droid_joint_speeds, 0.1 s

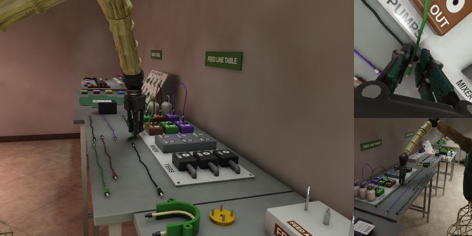R joints 125 25 32 106 114 43 -142, 742 -153 49, 7 3 -100, 29 -96 -1, 20. Torso joints 624. Camera 215 -1279 378, 54 82 -22, 84 -54 4

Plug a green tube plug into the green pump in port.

[0.25, -0.08, -0.38, 0.43, -0.89, -0.81, 0.84, 0.82, -0.001]
